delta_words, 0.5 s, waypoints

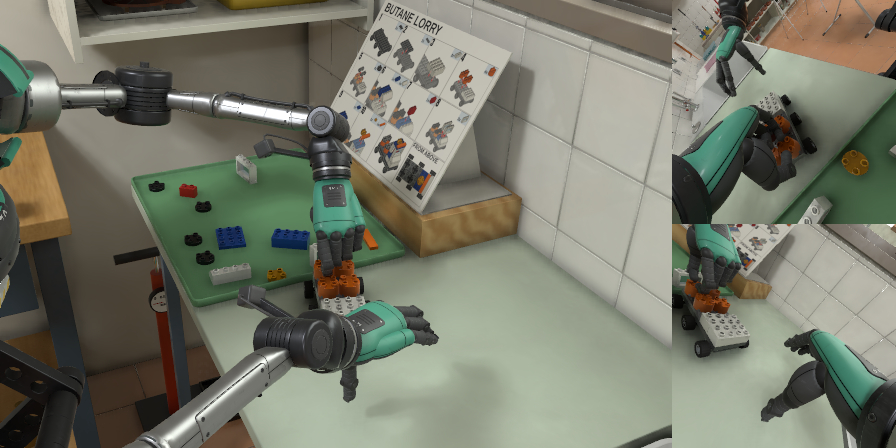R 63 609 726, 21 92 32, 68 -38 63, 96, tips 15 -12 123, 21 106 124, 4 106 125, -13 107 122, -28 104 102. L -9 621 957, -1 100 0, -13 0 99, 8, tips 18 -30 107, 18 -62 108, 7 -44 65, -10 -43 58, -22 -41 52. Base. Camera 674, 1 49 87, 100 -1 0

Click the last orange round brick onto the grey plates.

R right 0r500500500 L left 1 up 4 away 1 tipaway 0 open 3t500503501i500497500m500500501r500500500l500500500 B500500500
